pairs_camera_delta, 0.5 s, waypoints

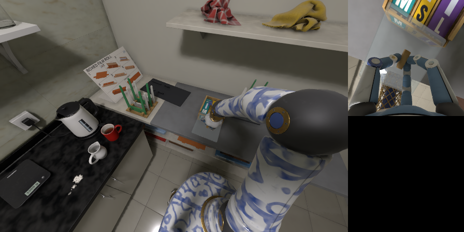R 220 53 739, 9 33 94, 90 37 -22, 8, tips 0 -20 147, 8 5 144, -4 5 146. Base. Camera 1526, 0 -62 -78

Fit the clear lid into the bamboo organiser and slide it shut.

position x=+46 y=-74 z=+59 rotation rx=+0.1 ry=+0.0 rz=+0.0 grip=-8 thumb thumb_x=+0 thumb_y=+10 thumb_z=-5 index index_x=-5 index_y=-4 index_z=-3 middle middle_x=+9 middle_y=-10 middle_z=-7
